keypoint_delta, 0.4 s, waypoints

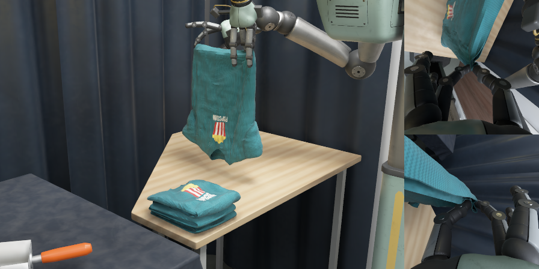R -6 200 1665, -91 40 6, -40 -91 8, 0, tips 0 -8 145, 23 77 145, 0 8 148, -23 78 145. L 142 173 1481, 23 87 44, 36 -49 79, 0, tips 0 11 145, 23 -78 145, 0 -6 149, -23 -77 146. Base. Camera 1353, 0 29 96, 100 -1 0

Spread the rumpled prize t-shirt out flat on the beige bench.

R479479484506509505500501498t500529482i500501500m500457468r500500500 L503503495504500498506499496t500486493i500499500m500524487r500500500 B500500500
